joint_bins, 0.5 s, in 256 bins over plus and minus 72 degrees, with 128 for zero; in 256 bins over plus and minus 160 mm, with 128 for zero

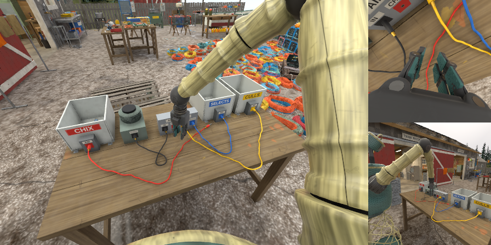R joints 134 15 26 110 -49 -39 89, 703 -105 933, 3 1 -100, -63 -78 -3, 30. Torso joints 632. Base. Head -11 40. Camera 134 -17 1490, 75 -15 -64, -19 -98 0

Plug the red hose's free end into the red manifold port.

124 128 124 124 132 127 130 69 128 128 128 128 128 128
